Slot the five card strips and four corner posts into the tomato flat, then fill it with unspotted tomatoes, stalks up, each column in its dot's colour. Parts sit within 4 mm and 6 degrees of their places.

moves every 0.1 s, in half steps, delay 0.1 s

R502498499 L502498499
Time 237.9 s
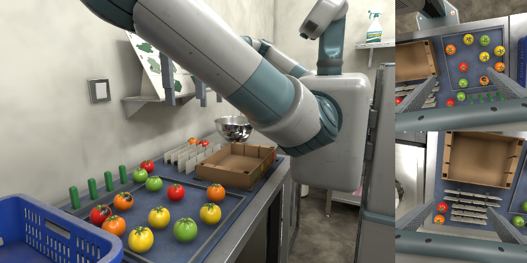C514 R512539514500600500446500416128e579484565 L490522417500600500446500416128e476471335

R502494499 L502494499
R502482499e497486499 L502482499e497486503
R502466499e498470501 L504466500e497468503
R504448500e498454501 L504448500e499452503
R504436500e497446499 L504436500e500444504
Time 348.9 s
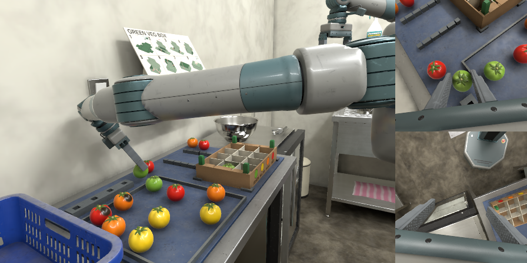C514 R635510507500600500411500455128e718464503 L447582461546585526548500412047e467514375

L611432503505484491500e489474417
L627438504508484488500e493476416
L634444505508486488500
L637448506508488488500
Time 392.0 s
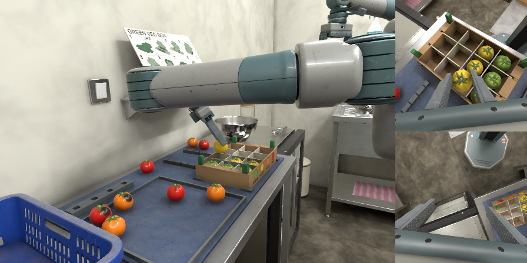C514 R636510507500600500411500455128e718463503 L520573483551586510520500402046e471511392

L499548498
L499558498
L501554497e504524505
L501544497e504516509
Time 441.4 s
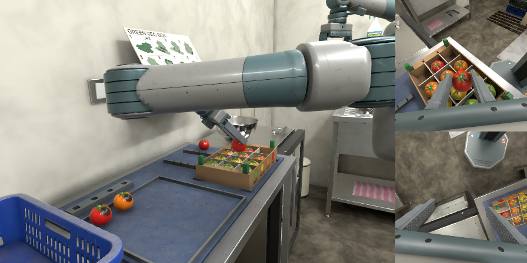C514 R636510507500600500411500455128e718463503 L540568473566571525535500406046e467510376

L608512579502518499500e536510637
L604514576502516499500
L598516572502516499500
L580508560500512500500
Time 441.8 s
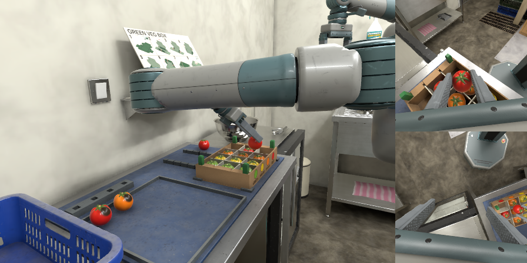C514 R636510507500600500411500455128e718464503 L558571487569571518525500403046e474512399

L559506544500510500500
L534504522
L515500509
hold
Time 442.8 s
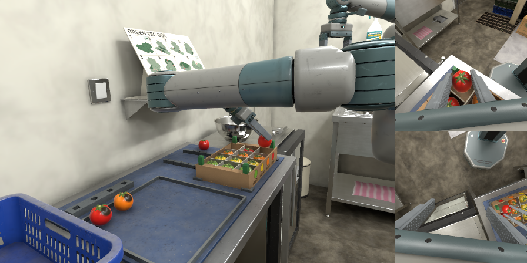C514 R636510507500600500411500455128e718464502 L566572493569571515521500402046e478514408

hold
hold
hold
hold
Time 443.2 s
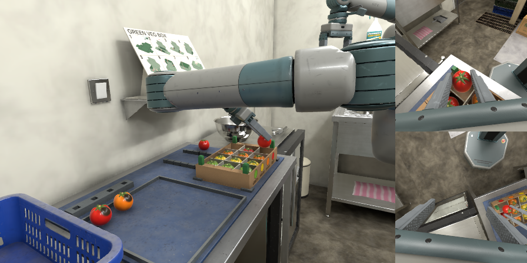C514 R636510507500600500411500455128e718464502 L565572492569571515521500402046e478514408

L499518498
L499538498
L499556498
L501558497
L501550497
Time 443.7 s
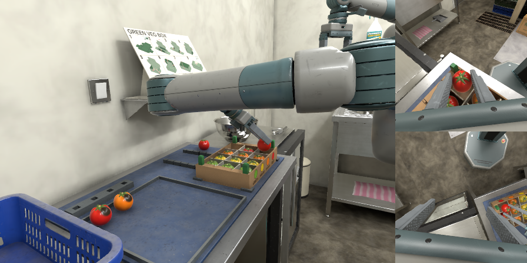C514 R636510507500600500411500455128e718464503 L565578492569570514521499402046e479518408

L501538497
hold
hold
hold
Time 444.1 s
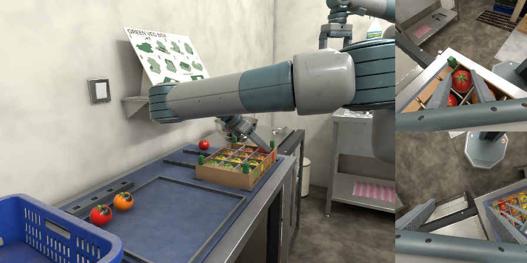C514 R636510507500600500411500455128e718464503 L565585492569570515521500402046e479521408

hold
L501500497501500502510
L501500497501500502504
L501492497
L499478498
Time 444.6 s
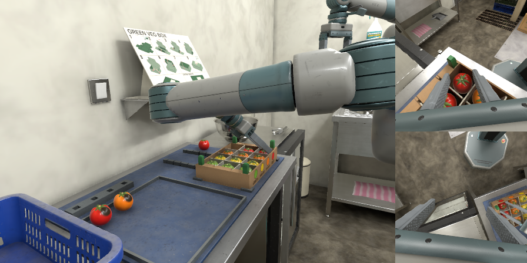C514 R636510507500600500411500455128e718464502 L565585492569571515521500402050e479521408

L492466506500494500500
L480462518500482500500
L460458538500464500508e488468483
L439454560500446500500e485456476
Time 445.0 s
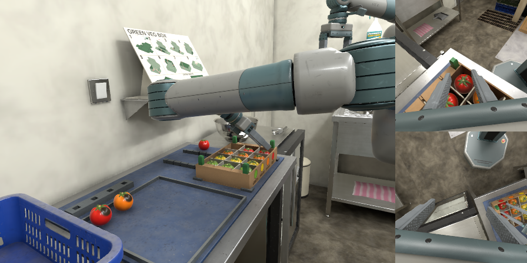C514 R636510507500600500411500455128e718464503 L563580494568571519527500404050e478517407

Re496502502 L423448577502432499500e485440476
L412446586502424499500e486432480
L409452585502422499500e496426491
Re495502502 L410462582500424500500e505416506
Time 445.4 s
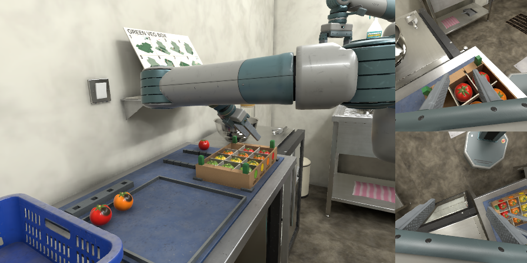C514 R636510507500600500411500455128e718464502 L550572507556571543561500421058e475506403

L412476577500426500500e516412521
L417486573500430500500e516444526
L418498570500432500500e514492527
L412508573500428500500e515532533
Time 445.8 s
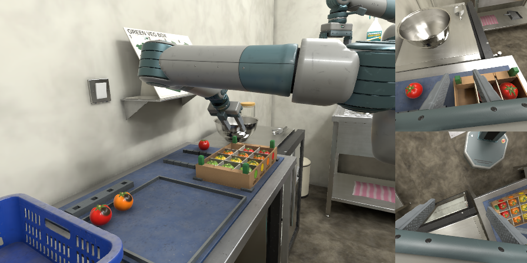C514 R636510507500600500411500455128e718464503 L536568521533571562588500453058e477496406

L405518576500422500500e521548546
L399526578501418502500e527556556
L398534577501418502500e538556569
Re497502503 L400544571501418502500e549556579
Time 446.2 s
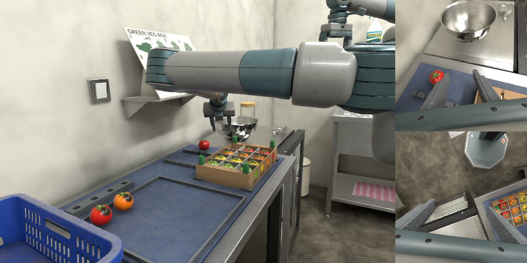C514 R636509507500600500411500455128e718464503 L519571534504571570600500495058e481504414

Re497504503 L405548567503422501500e558552584
L421542553501434502500
L440532538501450502500
L465518520501468502500
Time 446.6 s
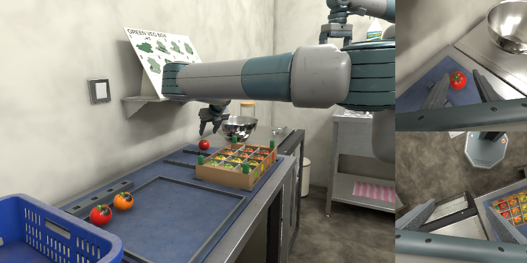C514 R636510508500600500411500455128e718464503 L504579546474571566593500536058e490510426

L484508507
hold
hold
hold
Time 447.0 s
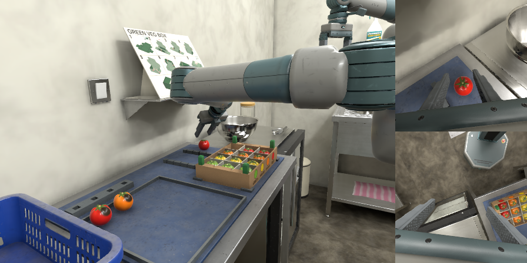C514 R636510507500600500411500455128e718464503 L501580548467570563589500546058e492512428

L500522496
L500540496
L500552496
L498542496
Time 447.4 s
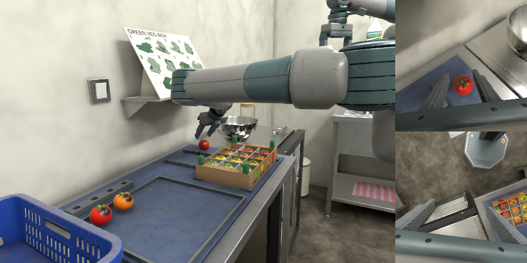C514 R636510507500600500411500455128e718464503 L501585547467571563589500546058e492515428

L498528496
hold
hold
L501498497500500500497
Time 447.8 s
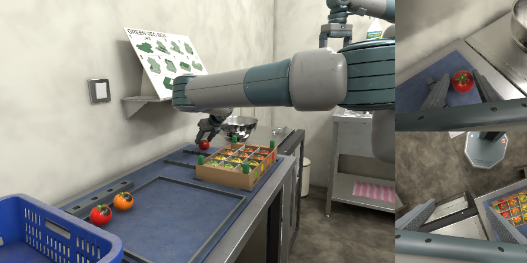C514 R636510507500600500411500455128e718464503 L501590547467570563589500546058e493518428

L501498497499500498496
L501498497500500500497
hold
L501498497500500500497
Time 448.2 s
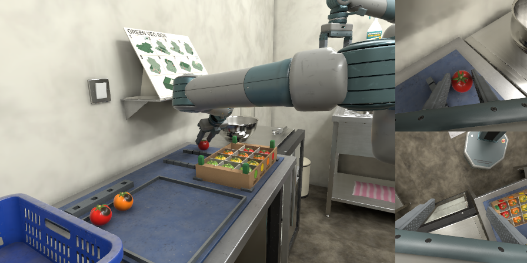C514 R636510507500600500411500455128e718464503 L501589547468571563589500546052e493518428

hold
hold
hold
L501478497500500500497
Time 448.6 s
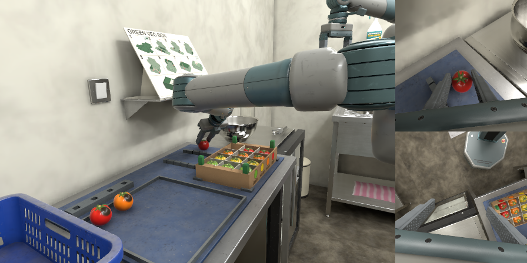C514 R636510507500600500411500455128e718464503 L501590547468571563589500546050e493518428

L504454494500502500496e495472498
Re496500502 L516424482500504500508e486452489
L532408464500508500500e476440476
L550402445500510500500
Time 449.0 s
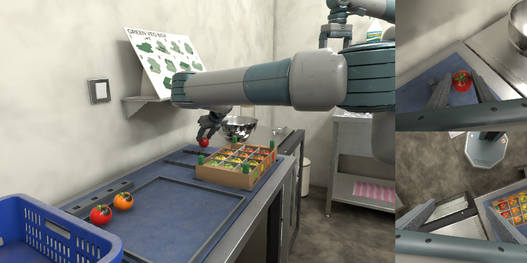C514 R636510508500600500411500455128e718464502 L502582546468571563590500545048e490511426

L563410430500514500500
L572422421500516500500
L580436414500518500500e474460461
L588462408499520498500e477474464
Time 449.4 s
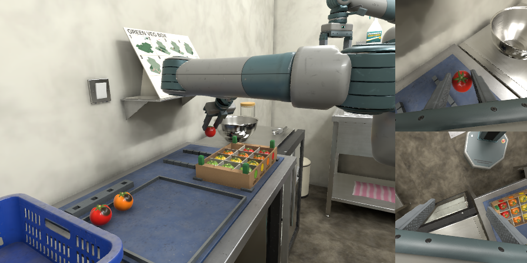C514 R636510507500600500411500455128e718464502 L513567535473570566593500537048e485503419

L591488404499520498500e478486466
L587516406499520498500
L582532415500518500500
L562542433498514501500
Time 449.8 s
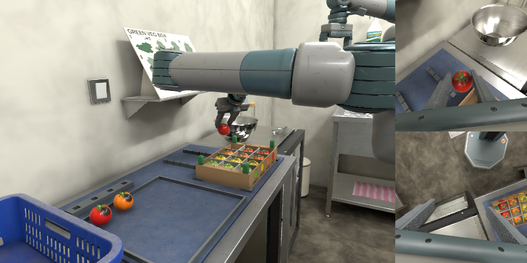C514 R636510507500600500411500455128e718464502 L528565519481570569596500526048e481502413

L542542457
L521528478
L508514490500502500500
hold
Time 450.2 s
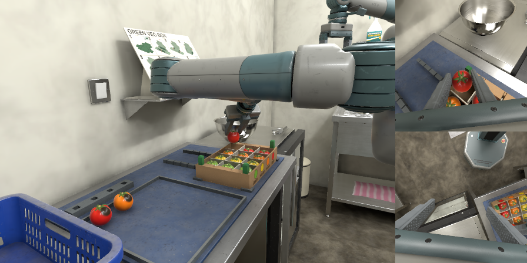C514 R636510507500600500411500455128e718464502 L534572512484571569598500522048e481506413

hold
hold
L501518497e499506503
L501538497500502500500
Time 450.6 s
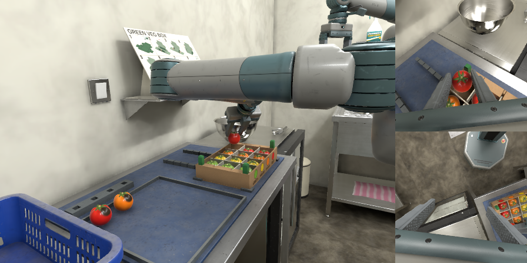C514 R636510507500600500411500455128e718464502 L534572512485571569598500521048e481507413

L501556497
L501558497
L500550496
L501536497
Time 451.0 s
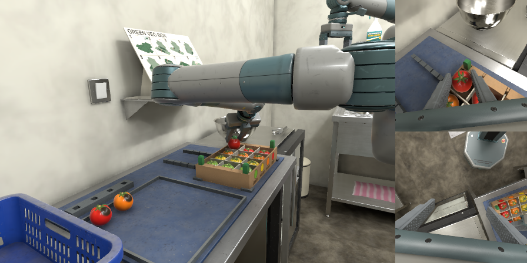C514 R636510507500600500411500455128e718464502 L535581512485571569598500520048e481513413

hold
L501506497
hold
hold
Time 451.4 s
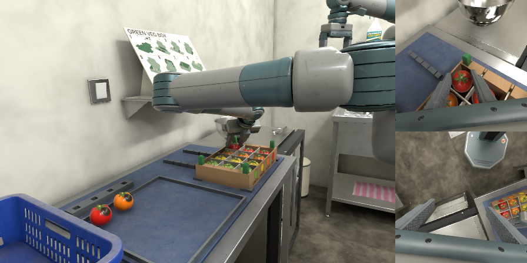C514 R636510507500600500411500455128e718464502 L535585512485571569598500520048e481515413

hold
L499498498500500500510
L499498498500500500504
hold
hold
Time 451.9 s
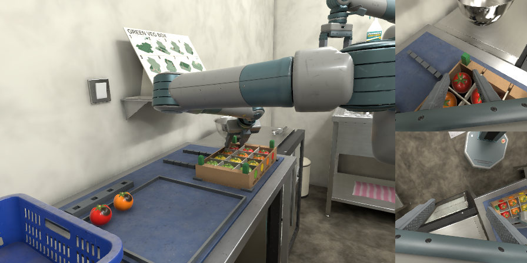C514 R636510507500600500411500455128e718464502 L535585512485571569598500520052e481515413

L501490497
L501474497e497480499
L499456487500504500500e490466487
L495446469497514499500e477452464
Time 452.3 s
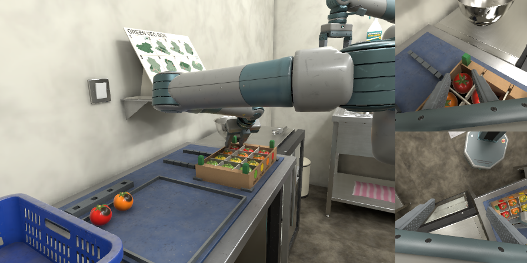C514 R636510507500600500411500455128e718464503 L534583512485571569598500520052e481512413

Re497506503 L491444445495524498500e462448431
L485444423493534499500e452442403
L481446410491540500500e451438386
L480452402489544500500e456438379
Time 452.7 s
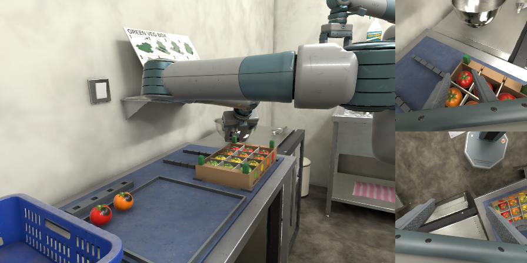C514 R636510507500600500411500455128e718464503 L533574503496573568600500506052e474503399

L482454401489546500540e465442378
L482456401489546500540e471448377
L482458401489546500540e480452382
L482460401490546502537
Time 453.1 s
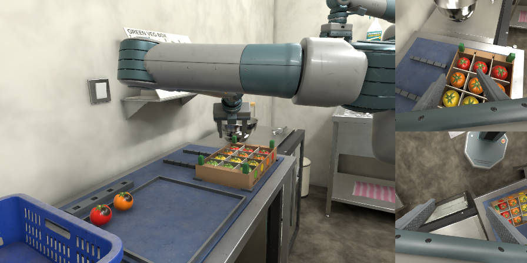C514 R636510507500600500411500455128e718464503 L529566486512577563598501480092e468494377

L482460401490544502500
L481460403490544502500
L484464415490538502500
L487472433493530503500
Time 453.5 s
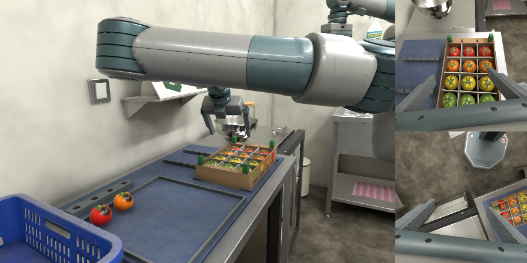C514 R636510507500600500411500455128e718464503 L526560470526580554590500456128e467491359

L493482455495520502500
L498490477
hold
L503498497500502500500
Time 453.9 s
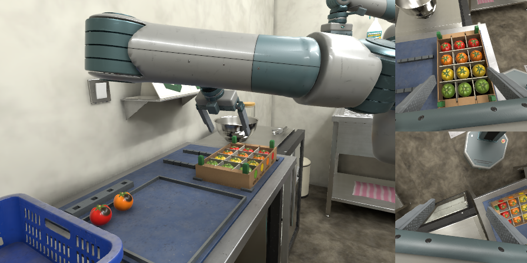C514 R636510507500600500411500455128e718464503 L524557463531582548584500446128e467491354

hold
hold
hold
L499508498500488500460
